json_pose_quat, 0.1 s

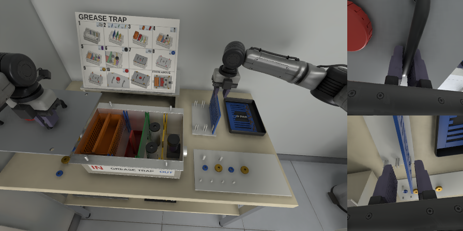R 562 -300 180, 0 0 -100, -54 -84 0, 30. L 659 314 227, 1 1 -100, -53 -85 -2, 12. Base. Camera 213 156 615, 56 -36 -75, -49 -87 6
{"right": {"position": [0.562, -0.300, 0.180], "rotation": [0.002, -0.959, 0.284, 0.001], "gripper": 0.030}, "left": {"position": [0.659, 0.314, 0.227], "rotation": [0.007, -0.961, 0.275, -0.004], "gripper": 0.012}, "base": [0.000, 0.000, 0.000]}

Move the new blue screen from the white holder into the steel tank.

{"right": {"position": [0.563, -0.300, 0.155], "rotation": [0.003, -0.959, 0.284, 0.000]}, "left": {"position": [0.659, 0.315, 0.229], "rotation": [0.013, -0.961, 0.275, -0.009], "gripper": 0.000}}
